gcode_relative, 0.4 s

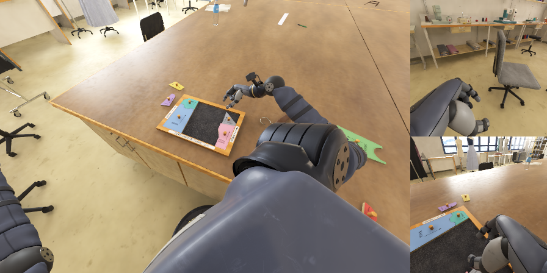R 403 -485 134, 31 52 -79, 86 -51 0, 23, tips 15 20 124, 15 73 126, 6 43 74, -10 40 66, -21 39 60. L 740 433 90, 61 10 -78, 15 -99 0, 23, tips 15 -20 124, 15 -73 125, 6 -44 74, -10 -40 66, -22 -39 60. Base. Camera 102 -50 594, 41 -39 -82, -69 -72 0

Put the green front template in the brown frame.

T1 G91 G1 X0.0 Y0.0 Z0.0 A0.0 B0.0 C0.0 S23.3
T2 G91 G1 X0.0 Y0.0 Z0.0 A0.0 B0.0 C0.0 S23.3
M100 (base) 0.0 0.0 -2.7
